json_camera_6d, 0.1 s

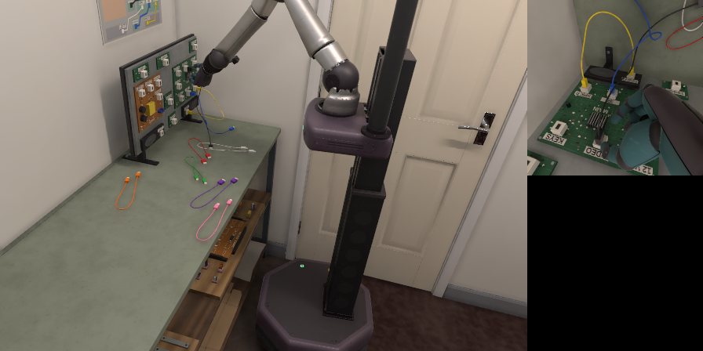R -288 -440 1661, -62 -45 64, -7 85 53, 17, tips 15 24 124, 15 69 125, 6 43 74, -10 41 66, -22 39 59. Base. Camera 1667, 7 -84 -53
{"arm": {"position": [-0.288, -0.440, 1.661], "rotation": [0.785, -0.284, 0.551, -0.067, 0.845, 0.530], "gripper": 0.017, "thumb": [0.015, 0.024, 0.124], "index": [0.015, 0.069, 0.125], "middle": [0.006, 0.043, 0.074], "ring": [-0.010, 0.041, 0.066], "little": [-0.022, 0.039, 0.059]}, "base": [0.000, 0.000, 0.000]}

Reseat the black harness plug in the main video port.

{"arm": {"position": [-0.291, -0.442, 1.664], "rotation": [0.784, -0.285, 0.552, -0.066, 0.845, 0.530], "gripper": 0.017, "thumb": [0.015, 0.024, 0.124], "index": [0.015, 0.069, 0.125], "middle": [0.006, 0.043, 0.074], "ring": [-0.010, 0.041, 0.067], "little": [-0.021, 0.039, 0.059]}, "base": [0.000, 0.000, 0.000]}
